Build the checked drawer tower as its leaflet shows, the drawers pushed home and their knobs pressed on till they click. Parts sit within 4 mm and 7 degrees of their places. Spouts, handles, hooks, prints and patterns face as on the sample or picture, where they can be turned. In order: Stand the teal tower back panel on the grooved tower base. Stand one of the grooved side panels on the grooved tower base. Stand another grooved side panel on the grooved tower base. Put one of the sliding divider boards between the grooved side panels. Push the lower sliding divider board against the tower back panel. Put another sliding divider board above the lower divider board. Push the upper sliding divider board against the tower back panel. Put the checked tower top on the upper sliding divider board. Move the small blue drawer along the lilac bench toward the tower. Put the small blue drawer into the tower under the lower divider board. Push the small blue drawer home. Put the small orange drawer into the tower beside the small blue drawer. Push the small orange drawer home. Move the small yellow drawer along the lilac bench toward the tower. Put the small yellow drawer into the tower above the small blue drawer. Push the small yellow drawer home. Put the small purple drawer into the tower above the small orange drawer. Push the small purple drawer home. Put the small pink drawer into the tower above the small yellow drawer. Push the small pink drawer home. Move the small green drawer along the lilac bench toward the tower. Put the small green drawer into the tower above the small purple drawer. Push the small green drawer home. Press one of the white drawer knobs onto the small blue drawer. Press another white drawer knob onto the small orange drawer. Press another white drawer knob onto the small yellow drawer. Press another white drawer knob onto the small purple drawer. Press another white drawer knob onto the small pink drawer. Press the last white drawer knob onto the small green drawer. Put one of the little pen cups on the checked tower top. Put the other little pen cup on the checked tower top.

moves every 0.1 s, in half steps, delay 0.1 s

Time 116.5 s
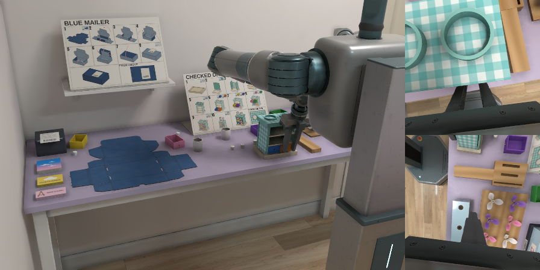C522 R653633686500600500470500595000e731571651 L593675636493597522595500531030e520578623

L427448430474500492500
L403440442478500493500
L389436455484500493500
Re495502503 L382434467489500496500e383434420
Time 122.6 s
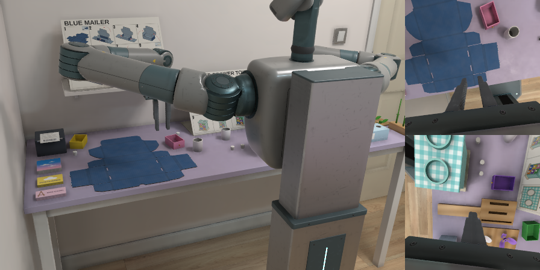C522 R607648683500600500471500596000e684587647 L463641608500600500595500530030e408562544

hold
hold
L492504502503496503540
L477514509506492507540
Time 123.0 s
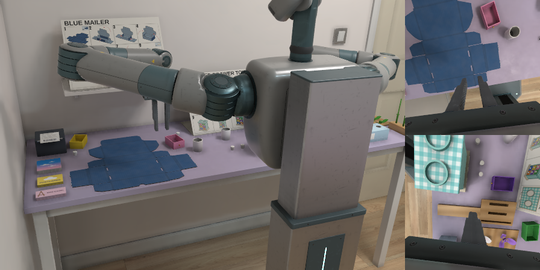C522 R607648682500600500471500596000e684587647 L462641609500600501595500531030e408562544

L453532519509482514540
L431546530515474521533
L410556539521466528500
L399560541524462532500
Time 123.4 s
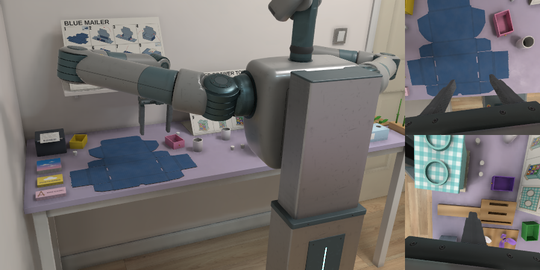C522 R607648683500600500471500596000e684587647 L454647612491599506591506541093e407564544

L393558543526458533500e501526514
L392556541526458535500
L394550540526458535500
L396546538526458535500
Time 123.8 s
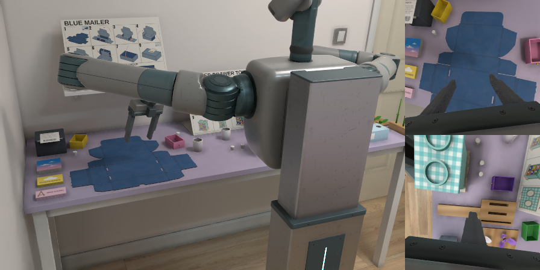C522 R607648682500600500471500596000e684587647 L433659621466593515573516567093e407570546

L396544538526456535500
L396544538526456535500
L395542536526458535500
L397540534524458535500
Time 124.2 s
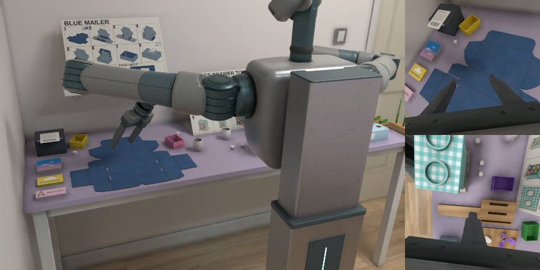C522 R607648682500600500471500596000e684587647 L417666627446583517552517584093e408575551

L400536531527458537500e522542563
Re495502503 L402532528527458537500e528544570
L406528527527458537500
L408526527524458535500
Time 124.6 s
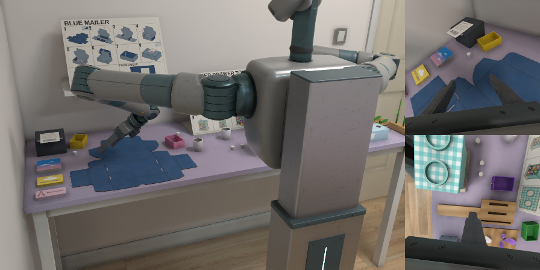C522 R607648683500600500471500596000e684587647 L397673633424565510522511597093e412584563

L413522534524462532500
L420518547520468526500
L438508561514480517500
L455502574
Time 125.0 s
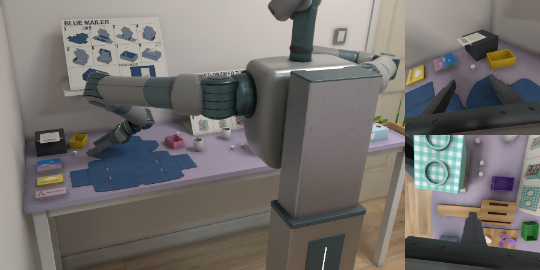C522 R607648683500600500471500596000e684587647 L382677641414551501501501600093e419593575

L467498581
L470496585
L470498585
L471498582
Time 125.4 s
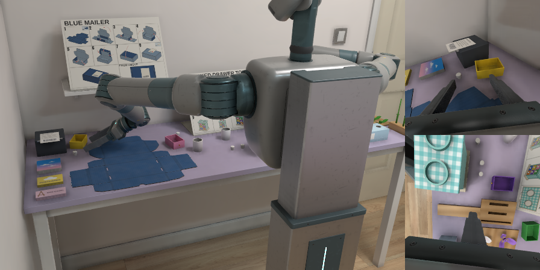C522 R607648683500600500471500596000e684587647 L377677653413550500500500600093e424595582

L479496568
L485496551
L492496528
hold
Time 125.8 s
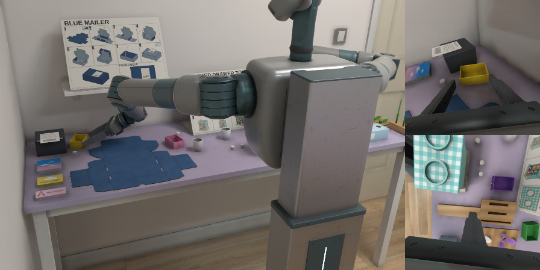C522 R607648683500600500471500596000e684587647 L373677665413550500500500600093e433599592

hold
hold
L495502497500500500500
L487508497
L481512496
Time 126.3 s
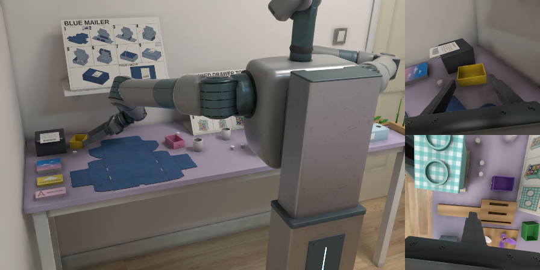C522 R607648683500600500471500596000e684587647 L372678666413550500500500600093e433600592

L479512497
L481510498
L487508497
L493502497
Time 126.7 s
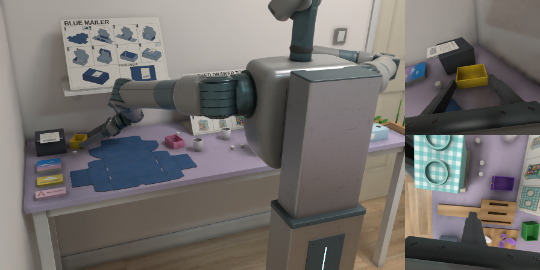C522 R607648683500600500471500596000e684587647 L369680666413550500500500600093e434602593

L498498498500500500500
L500496498
hold
hold
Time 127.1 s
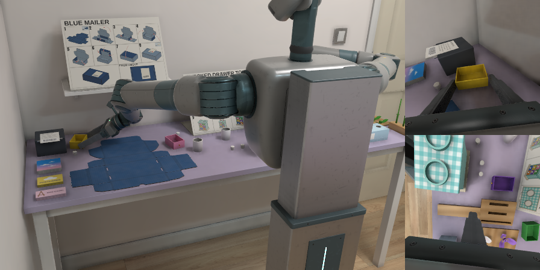C522 R607648683500600500471500596000e684587647 L368680666413550500500500600093e434602593

L501498496500500500486
hold
hold
hold
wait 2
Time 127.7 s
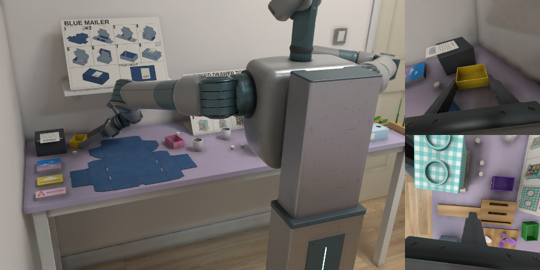C522 R607648683500600500471500596000e684587647 L368680666413550500500500600082e434602593

hold
hold
L500496498
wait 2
L510490498
L521482495
L539478483
L554482465
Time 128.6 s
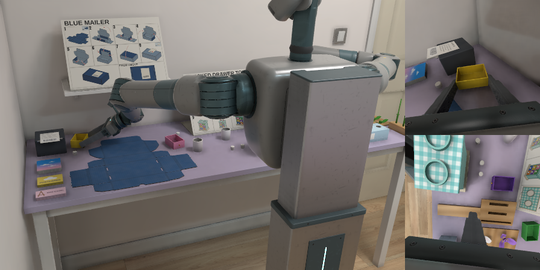C522 R607648683500600500471500596000e684587647 L370679666413550500500500600082e434601593

L568488448
L576492436
L585494430
L589492431500500500500
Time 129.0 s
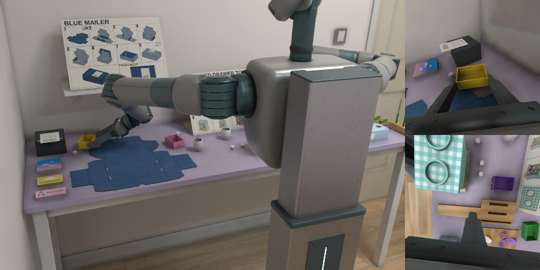C522 R607648682500600500471500596000e684587647 L382677657413550500500500600082e428596587

L599490439500506500500
L610488451500512500500
L621482462498518500500
L629480471498522502500
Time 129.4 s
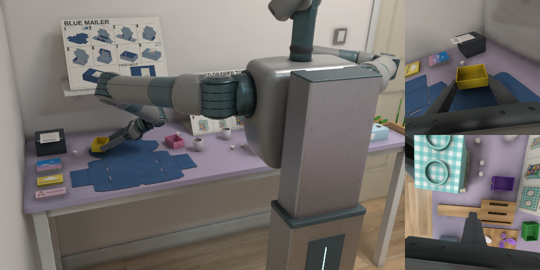C522 R607648682500600500471500596000e684587647 L399675647413550505506499600082e424593582

L632478474500524502500
L634480476500526502500
R500498498 L632478478500526500500
L634478478500526500500e538490549
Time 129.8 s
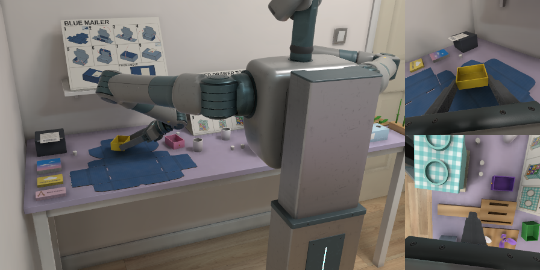C522 R607648683500600500471500596000e684587647 L422672643415549518521500598082e425592584

L634478476500526500500e551482562
L636478475500526502500e564474576
L634478476498526502500e576474581
L634480476498526502500e593462592
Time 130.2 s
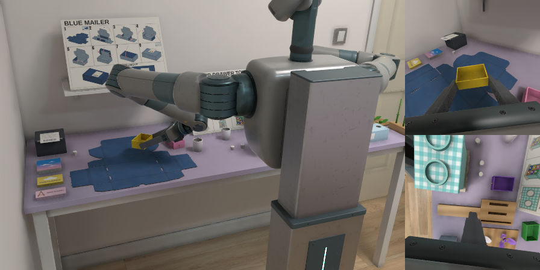C522 R607648683500600500471500596000e684587647 L445668639419549532536499593082e432589593

L634478476500526500500e617452599
L636478475500524500500e636446605
L636478475500524500500e655444598
L636480475500524502500e673446592
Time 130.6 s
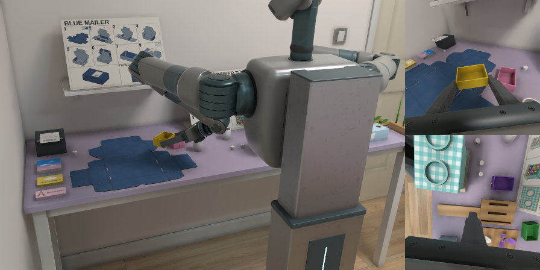C522 R607648683500600500471500596000e684587647 L469665635425548545551499586082e450582609

L636478475500526502500e684446579
L635478473498526502500e693450563
L635478473498526502500e691452547
L633482472500526500500e683468528
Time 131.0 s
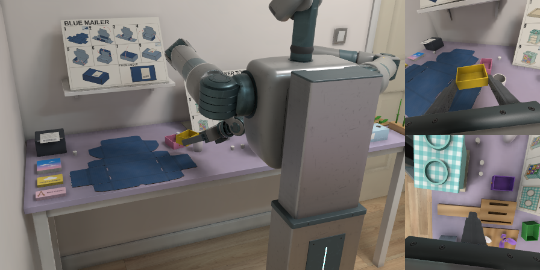C522 R607648683500600500471500596000e684587647 L493661631432547556564500577082e481573624

L632496474500528500500e656494518
L626516476498532498500e623528509
L613548481497538497500e587566505
L595576485495542497500
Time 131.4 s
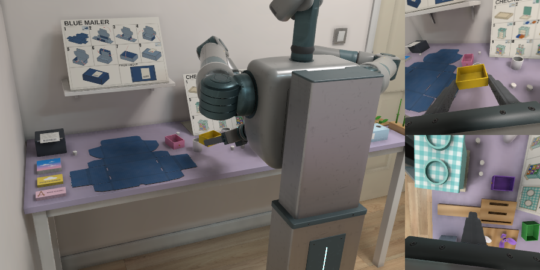C522 R607648683500600500471500596000e683587647 L518663627446548569579501562082e514574628

L568586491497536497500e543586499
L542580495498526498500e507588496
L520562496e485572497
L505546497
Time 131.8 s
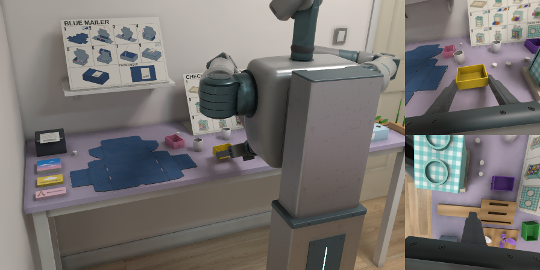C522 R607648683500600500471500596000e683587647 L527675626458549576588501548082e519586627

L502526498
L500514498
L499506496500500498500
hold
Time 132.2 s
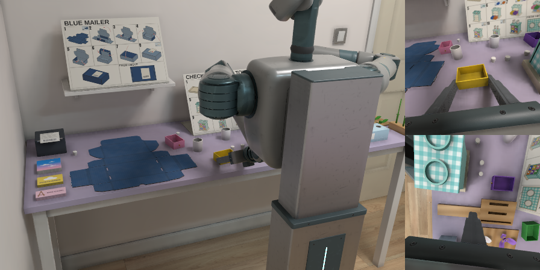C522 R607648683500600500471500596000e684587647 L528681626459550577588500547082e518594627

hold
L497500497500500500509
hold
hold
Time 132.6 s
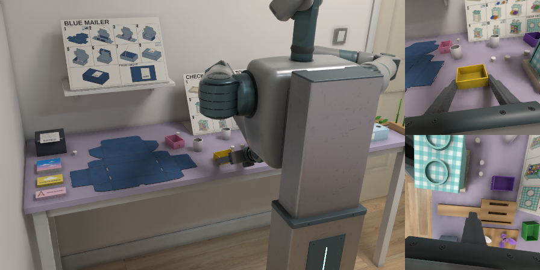C522 R607648683500600500471500596000e683587647 L528681626459550577589500547091e518593627

L500498498
hold
L506492488
L509484477e526492498
L514476462499496496500e543480499
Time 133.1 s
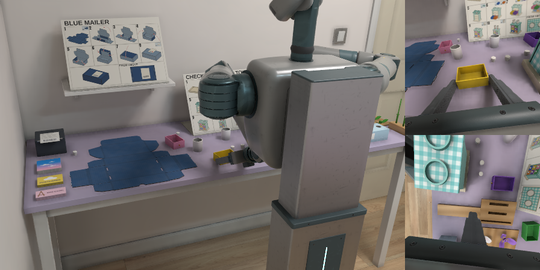C522 R607648683500600500471500596000e683587647 L528680624459550577588500547091e519594627

L515470456498490492500e547472498
L506470456494474483500e501470504
L493472461492462475500e455474508
L482474467491452469500
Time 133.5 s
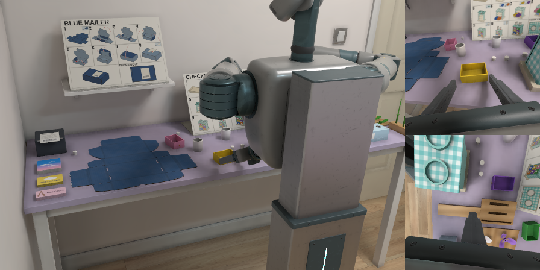C522 R607648682500600500471500596000e683587647 L530675617455556570582494557091e522589627

L477476470491450467472
L476478475490450465500e415454503
L475480481490450465500e412438501
L469480491490452465500e404426493
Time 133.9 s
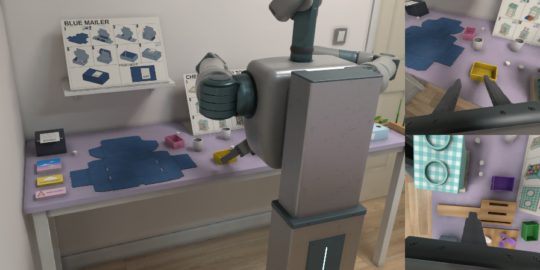C522 R607648683500600500471500596000e683587647 L526672613449568553562485577063e510586628

L463480500490452465500e380434484
L452482513490452465500e357438473
L446484524492450465500e339452460
L442486532492450463500
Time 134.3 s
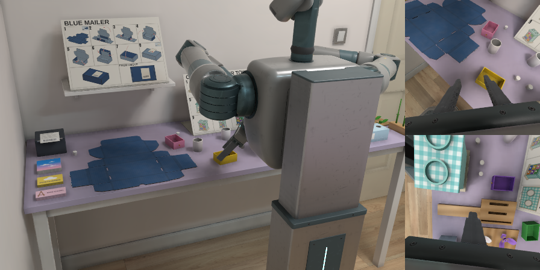C522 R607648683500600500471500596000e684587647 L520668614452581534532480593063e491574626

L442486536492450463500
L441484540490452463500
L443484539490452465500
L442484542490452465500
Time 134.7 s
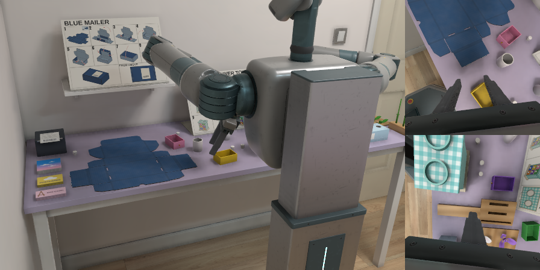C522 R607648683500600500471500596000e684587647 L510666621463592515499483599063e461568615

L442486544491450467500
L443488548491452467500
L447488547489456470500
L457490536492466475500
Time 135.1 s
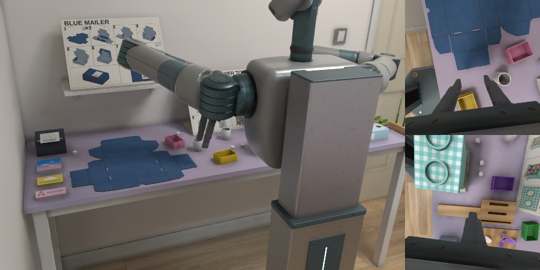C522 R607648683500600500471500596000e684587647 L500664629480598501467493594063e441568601

L469492525494476483500
L484496512
hold
hold
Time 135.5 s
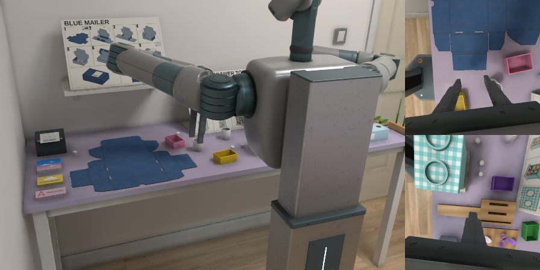C522 R607648683500600500471500596000e684587647 L495663634491599495454500589063e433570594

hold
hold
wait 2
R500494498 L500494498e500492500
R500480498e497482503 L500480498e502478502
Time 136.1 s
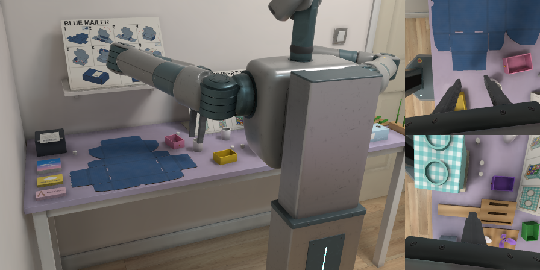C522 R607648683500600500471500596000e684587647 L495663634491599495454500589063e433570594

R500462498e497466503 L500462498e502464502
R499444496e497452503 L502444498e500452500
R499442496e495452503 L502444498e500452500
R499448496e495458503 L500450498e500456500
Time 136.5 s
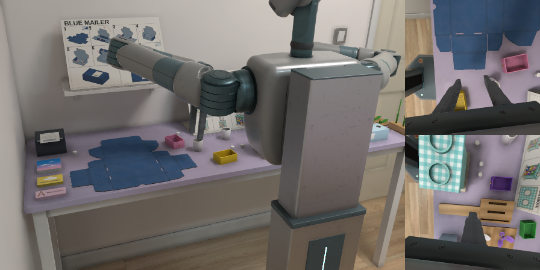C522 R607643683500600500471500596000e684582647 L495658634490599495454500589063e433564594

R500458498e495462503 L500460498500498500500e500464502
R500460498e495462503 L500462498e500462502
R500466498e497462503 L500468498e501466504
Re497474503 Le501478504
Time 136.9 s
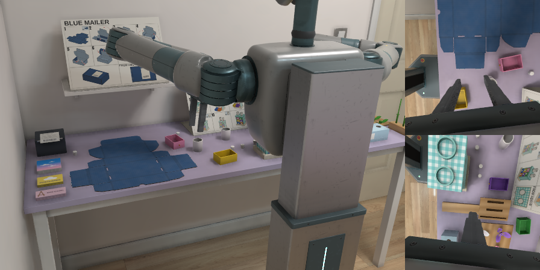C522 R607635683500600500471500596000e684575647 L495650634491599495453500588063e433557594

hold
hold
hold
hold
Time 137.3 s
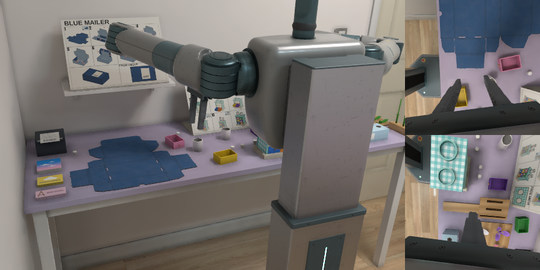C522 R607633682500600500471500596000e684571647 L495647634491599495453500588063e433554594

hold
B500498500
B497490500
B493476500
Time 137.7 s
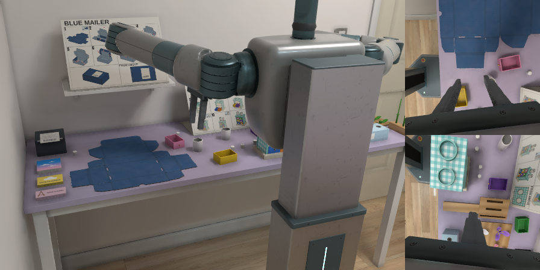C522 R607632683500600500471500596000e684571647 L495647634491599495453500588063e433554594

B489460501
B486449500
L512494499 B484444500
B483444500
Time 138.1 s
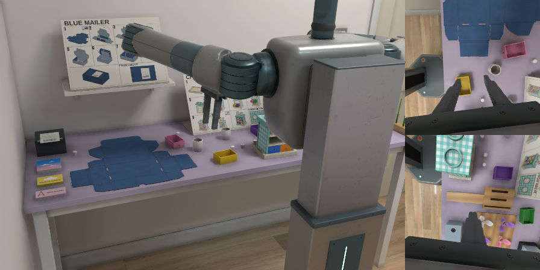C522 R625632683500600500471500596000e699571647 L513647634491599495453500588063e448554594

B485449500
B488460500
B493474500
B497489500
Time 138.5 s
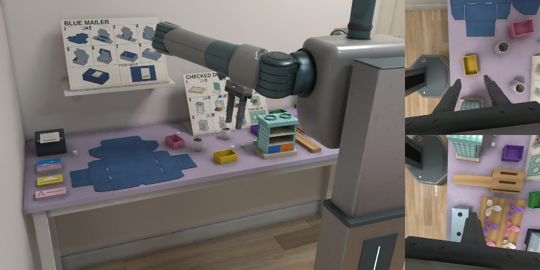C522 R646633684499600500471500596000e721571648 L535647635490599495453500588063e470554595

hold
hold
hold
hold
